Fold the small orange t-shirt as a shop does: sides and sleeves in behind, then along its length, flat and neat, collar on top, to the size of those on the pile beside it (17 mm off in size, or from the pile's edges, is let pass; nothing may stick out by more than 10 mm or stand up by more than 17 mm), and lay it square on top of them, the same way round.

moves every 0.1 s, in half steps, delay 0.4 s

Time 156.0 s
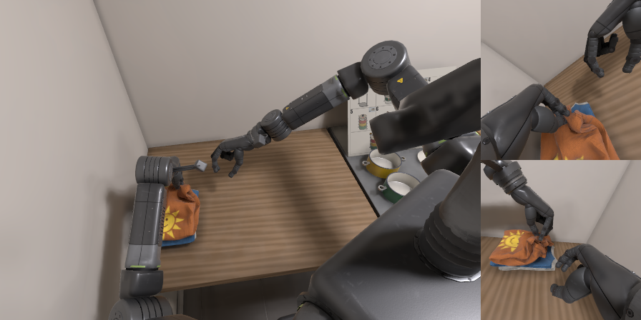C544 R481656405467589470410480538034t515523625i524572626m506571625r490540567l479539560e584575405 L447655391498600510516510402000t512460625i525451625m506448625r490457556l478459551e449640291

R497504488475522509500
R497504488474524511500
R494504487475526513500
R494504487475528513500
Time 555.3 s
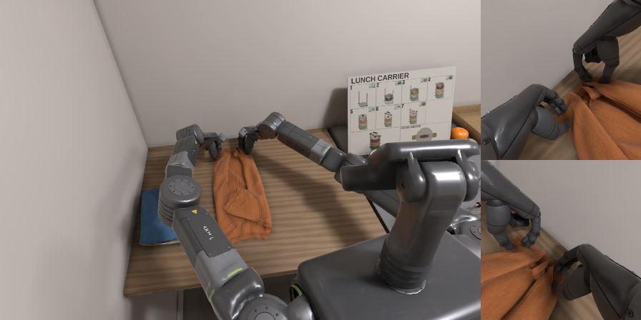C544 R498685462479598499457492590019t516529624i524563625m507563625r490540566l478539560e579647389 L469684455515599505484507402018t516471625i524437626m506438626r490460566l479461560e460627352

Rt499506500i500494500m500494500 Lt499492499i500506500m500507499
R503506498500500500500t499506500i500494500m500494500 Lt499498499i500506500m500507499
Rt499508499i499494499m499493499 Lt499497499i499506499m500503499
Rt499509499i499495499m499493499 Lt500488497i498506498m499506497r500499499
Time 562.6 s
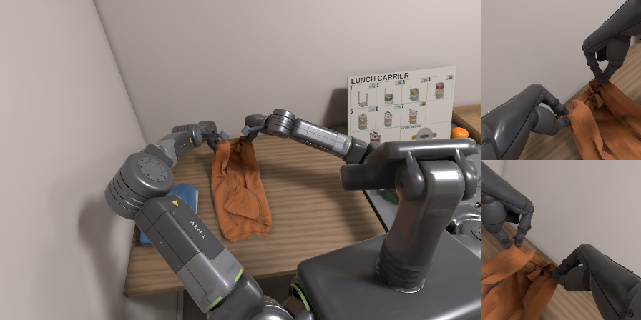C544 R502659448477595521465472589000t515543624i524546624m504551626r490543556l478542551e596642396 L471659442513595527490528405000t516464625i524450626m508450626r490457556l478459551e452591334

hold
hold
hold
hold
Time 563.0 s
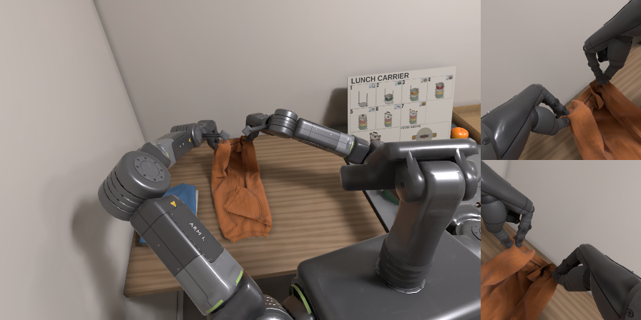C544 R503656445477595522465471589000t515543624i524546624m504551626r490543556l478542551e597642396 L472656439514595527490529405000t516464625i524450626m508450626r490457556l478459551e452588331

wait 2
B493501500
B481503500
L503494493503500501500 B465506500
B453508500
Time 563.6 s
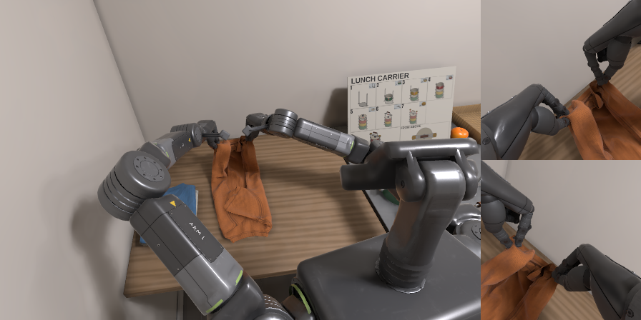C544 R503656446477595522465471589000t515543624i524546624m504551626r490543556l478542551e597642396 L472656439514595527490529405000t516464625i524450626m508450626r490457556l478459551e452588331

B444509500
B440509500
B439509500
B446509500
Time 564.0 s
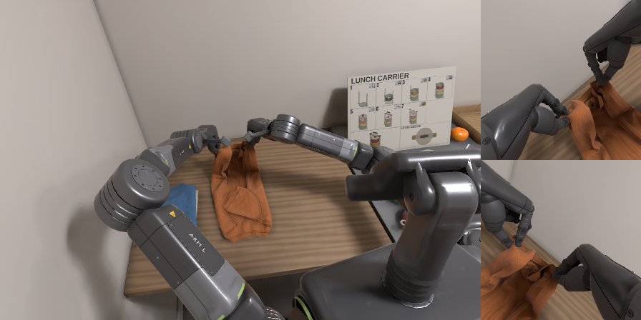C544 R504656437477595521465471589000t515543624i524546624m504551626r490543556l478542551e598642389 L473656430514595527490529405000t516464625i524450626m508450626r490457556l478459551e453587323

B454508500
B466505500
B481503500
hold
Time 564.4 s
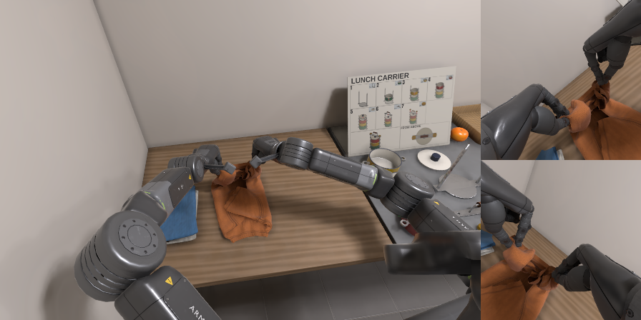C544 R508655410477595522465471589000t515543624i524546624m504551626r490543556l478542551e602642365 L477655404514595528490530405000t516464625i524450626m508450626r490457556l478459551e456588299

hold
hold
hold
hold
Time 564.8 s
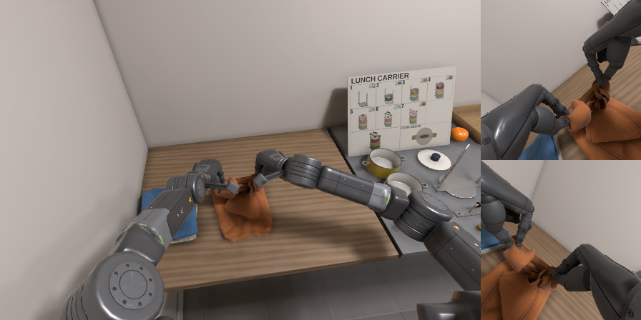C544 R510655397477595522465470589000t515543624i524546624m504551626r490543556l478542551e604642349 L478655391514595529490530405000t516464625i524450626m508450626r490457556l478459551e458588285

hold
hold
hold
hold
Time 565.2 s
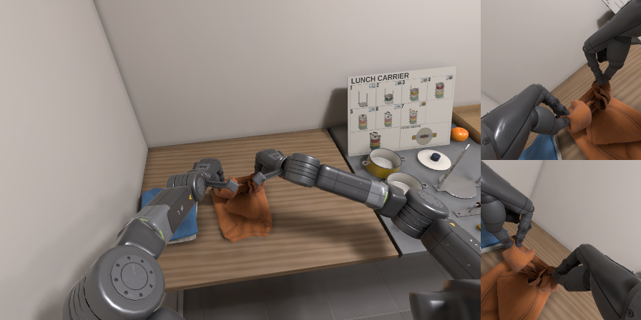C544 R509656399477595522465471589000t515543624i524546624m504551626r490543556l478542551e604642350 L478656393514595528490529405000t516464625i524450626m508450626r490457556l478459551e458588285

hold
hold
hold
hold
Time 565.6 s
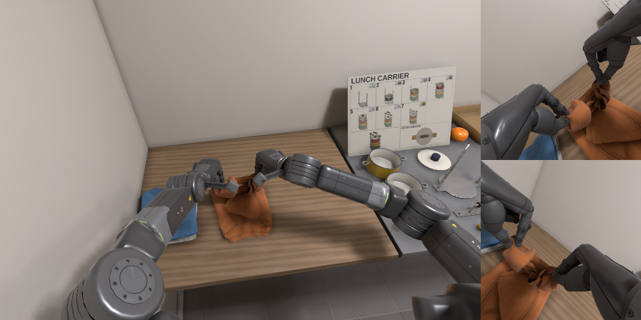C544 R510656399477595522465471589000t515543624i524546624m504551626r490543556l478542551e604642349 L478656392514595528490530405000t516464625i524450626m508450626r490457556l478459551e458588284

hold
hold
hold
hold
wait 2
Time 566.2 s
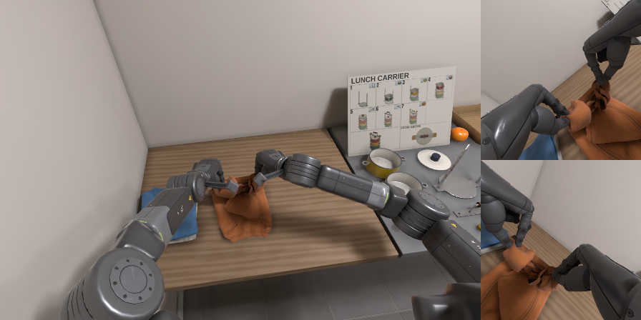C544 R510656399477595522465471589000t515543624i524546624m504551626r490543556l478542551e604642349 L478656392514595528490530405000t516464625i524450626m508450626r490457556l478459551e458588284

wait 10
R501498502 L501498502 B499500500
R500498504 L500498504 B497499500
R498498508 L498498508 B495498501
R496496509 L497496511 B493497501
R494496513 L495496515 B491497501
R493496519 L493496519 B490497501
R492496521 L489496521 B489496502
R490496525500502500500 L488498526500502500500 B487495502
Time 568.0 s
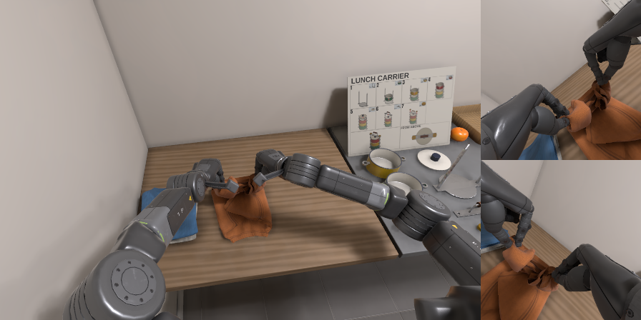C544 R510656399477595522464471589000t515543624i524546624m504551626r490543556l478542551e604641348 L478656392514595528490529405000t516464625i524450626m508450626r490457556l478459551e459589284

R488498526 L489498528 B486495502
R488494526 L489494528 B485495502
R488496526 L487496529 B485495502
R487498529501502502500 L486498530 B484494503
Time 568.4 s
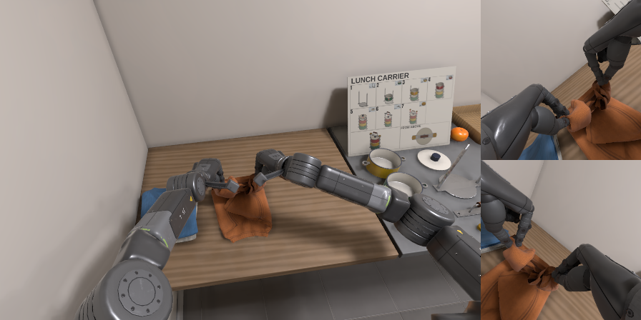C544 R510656399477595522464471589000t515543624i524546624m504551626r490543556l478542551e603640345 L478656392514595528490529405000t516464625i524450626m508450626r490457556l478459551e461592282

R488498531 L488496531 B485494502
R488496531 L488496531501502502500 B485495502
R487496529 L488498531 B485495502
R488498526 L486500527 B485495503
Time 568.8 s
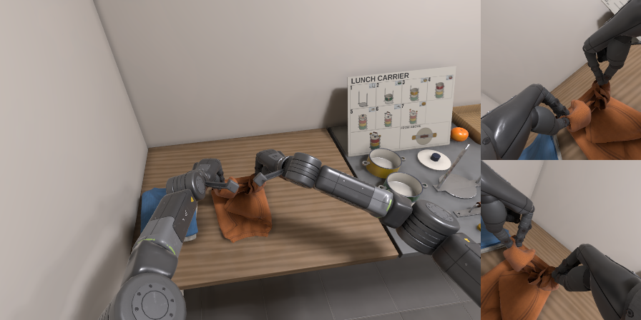C544 R510656398477595521464471589000t515543624i524546624m504551626r490543556l478542551e602639339 L478656392514595528490529405000t516464625i524450626m508450626r490457556l478459551e464598280

R489498523502502499500 L487496525502500499500 B486495502
R491496524 L491494524 B487496502
R492496521 L492496521 B489496501
R493498519 L493498519 B491496501
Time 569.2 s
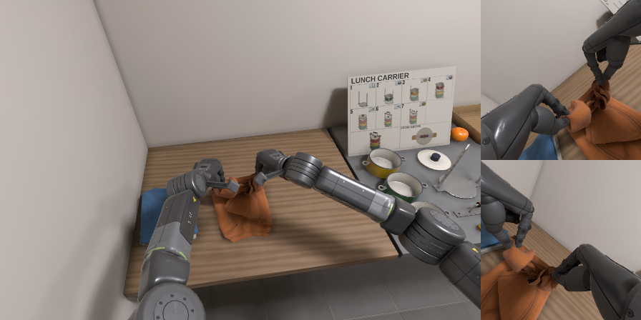C544 R510656398477595521464471589000t515543624i524546624m504551626r490543556l478542551e599636332 L478656392513595528489529405000t516464625i524450626m508450626r490457556l478459551e470604279

R495496515 L495498515 B492497501
R497498511 L498498513 B494498501
R499496506 L499498506 B495499501
L499496503
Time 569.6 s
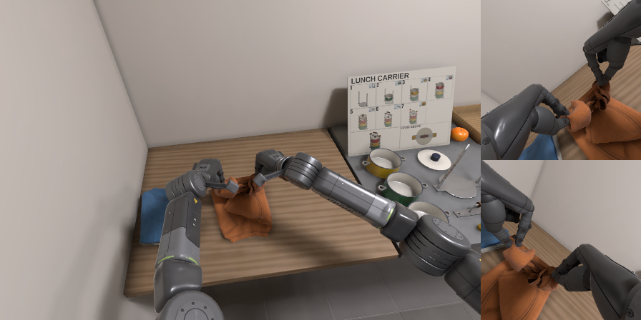C544 R510656398477595522465471589000t515543624i524546624m504551626r490543556l478542551e596633324 L478656392514595528490530405000t516464625i524450626m508450626r490457556l478459551e477610279

hold
hold
hold
hold
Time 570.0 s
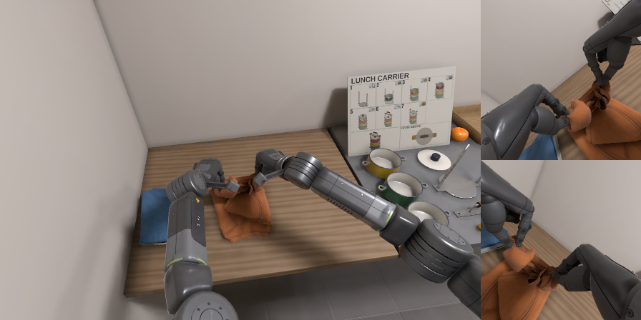C544 R510656399477595522464471589000t515543624i524546624m504551626r490543556l478542551e593631320 L478656392514595528490530405000t516464625i524450626m508450626r490457556l478459551e482613280

hold
hold
hold
hold
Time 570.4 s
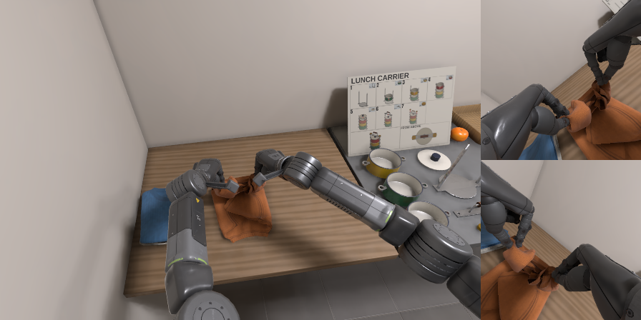C544 R509656399477595522464471589000t515543624i524546624m504551626r490543556l478542551e593630320 L478656393514595528490530405000t516464625i524450626m508450626r490457556l478459551e482614280

hold
R505500492503500501500 L505500492
R505502490504500502500 L505504490503500501500
R508508486505500504500e527516514 L505508485507500500500
R508512483505500504500e533516515 L506510482509500499500
R508516479508500505500e536520516 L505514478509500499500
R509518476509500504500 L507516477509502499500
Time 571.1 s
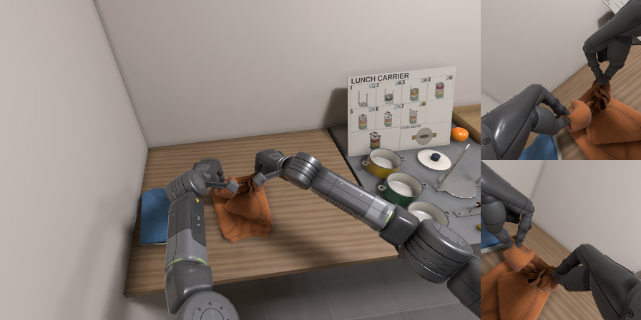C544 R509656398477595523464470589000t515543624i524546624m504551626r490543556l478542551e594631320 L478656392514595528490530405000t516464625i524450626m508450626r490457556l478459551e482613279

R509520473510500505500 L509518476511502498500
R509524473510500505500 L509520476511500498500
R509526473510500505500 L508524474512500500500
R508526474512498504500 L506526475513500499500
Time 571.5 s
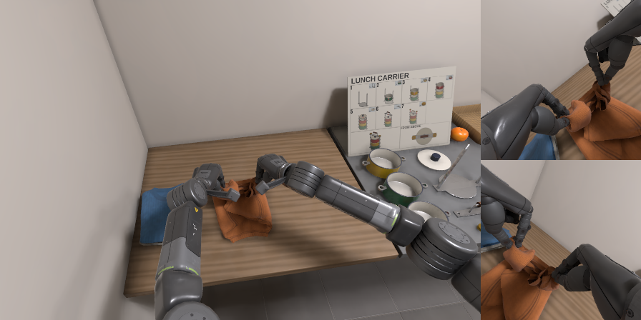C544 R510658396475593526465466587000t515543624i524546624m504551626r490543556l478542551e600634323 L479659390514593533490534407000t516464625i524450626m508449626r490457556l478459551e476612275

R508528474512498504500 L506526475513500499500
R507528477513500506500 L505528478513500499500
R508528479512500504500 L507526481513500499500
R507526481510500505500 L507526481512500497500
